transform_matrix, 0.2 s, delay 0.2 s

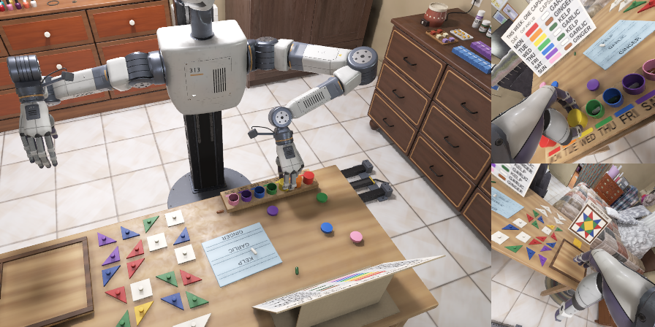R 354 -493 278, 0 0 -100, 100 0 0, 96, tips 15 -12 123, 21 106 124, 4 106 125, -13 107 122, -28 104 102. L 452 179 52, 1 0 -100, -100 -8 -1, 29, tips 15 -25 124, 24 -69 125, 6 -69 125, -10 -43 56, -22 -42 51. Base. Camera 1266 -197 1025, -68 20 -71, 27 96 1
right matrix: 0.000 1.000 0.000 0.354 1.000 0.000 0.001 -0.493 0.001 0.000 -1.000 0.278; gripper: 0.096; thumb: 0.015 -0.012 0.123; index: 0.021 0.106 0.124; middle: 0.004 0.106 0.125; ring: -0.013 0.107 0.122; little: -0.028 0.104 0.102
left matrix: 0.076 -0.997 0.006 0.452 -0.997 -0.076 0.001 0.179 -0.001 -0.006 -1.000 0.052; gripper: 0.029; thumb: 0.015 -0.025 0.124; index: 0.024 -0.069 0.125; middle: 0.006 -0.069 0.125; ring: -0.010 -0.043 0.056; little: -0.022 -0.042 0.051
base: 0.000 0.000 0.000

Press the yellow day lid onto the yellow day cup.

right matrix: -0.001 1.000 -0.001 0.354 1.000 0.001 0.001 -0.493 0.001 -0.001 -1.000 0.278
left matrix: 0.077 -0.997 0.003 0.451 -0.997 -0.077 0.001 0.180 -0.001 -0.003 -1.000 0.043; gripper: 0.015; thumb: 0.017 -0.046 0.117; index: 0.023 -0.058 0.122; middle: 0.006 -0.058 0.122; ring: -0.010 -0.044 0.056; little: -0.021 -0.041 0.052
